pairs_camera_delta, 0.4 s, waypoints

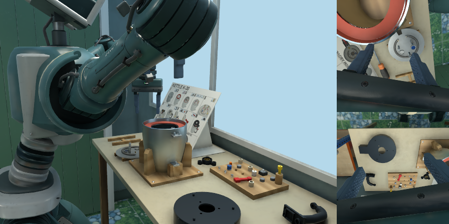R -17 -95 644, 1 97 24, -64 -17 75, 110. L -79 -6 1065, -1 98 21, -100 -2 7, 68. Base. Camera 1207, 1 -98 -21

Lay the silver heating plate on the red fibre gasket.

R: position x=+0 y=+0 z=+0 rotation rx=-0.1 ry=+0.0 rz=+0.0 | L: position x=-56 y=+61 z=+64 rotation rx=+0.3 ry=+14.5 rz=+3.4 | base forward=+0 left=+0 turn_left=+0.0
